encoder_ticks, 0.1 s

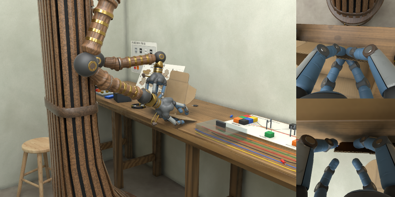R joints -8 -32 -6 97 -63 -17 21, 471 -190 46, 85 -5 -53, 40 71 58, 58, tips 0 -39 179, 38 0 179, 0 38 179, -39 0 179. L joints -79 3 67 94 12 -109 -25, 452 69 90, -28 -19 -94, -75 65 10, 3, tips 0 14 178, 14 2 176, 1 -9 178, -9 1 178. Torso joints 628. Base. Camera -645 -1663 594, 51 83 -23, 85 -52 -1
1960,1688,1985,3155,1328,1858,2288,58,0,-39,179,38,0,179,0,38,179,-39,0,179,1151,2079,2806,3121,2189,809,1766,3,0,14,178,14,2,176,1,-9,178,-9,1,178,628,0,0,2048

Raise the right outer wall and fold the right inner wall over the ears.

1935,1686,2003,3168,1363,1862,2271,58,0,-39,179,38,0,179,0,38,179,-39,0,179,1104,1987,2758,3152,2262,899,1849,0,-4,-4,166,0,-12,168,0,24,152,27,12,148,628,0,0,2048
